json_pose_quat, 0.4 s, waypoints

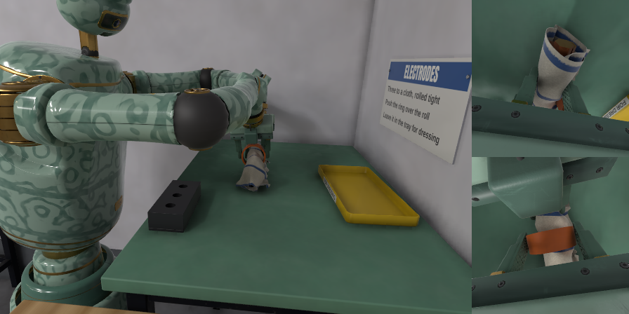R 534 53 932, 13 46 -88, 99 -13 8, 66. L 542 97 914, 0 -24 -97, 99 -13 3, 35. Base. Camera 457 -791 1184, 3 95 -30, 100 -2 3
{"right": {"position": [0.534, 0.053, 0.932], "rotation": [0.132, -0.722, -0.646, -0.211], "gripper": 0.066}, "left": {"position": [0.542, 0.097, 0.914], "rotation": [0.089, 0.748, 0.653, -0.080], "gripper": 0.035}, "base": [0.000, 0.000, 0.000]}

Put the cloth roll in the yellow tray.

{"right": {"position": [0.679, -0.005, 0.952], "rotation": [0.003, -0.668, -0.670, -0.323], "gripper": 0.052}, "left": {"position": [0.689, 0.040, 0.938], "rotation": [0.238, 0.737, 0.629, 0.058], "gripper": 0.025}}
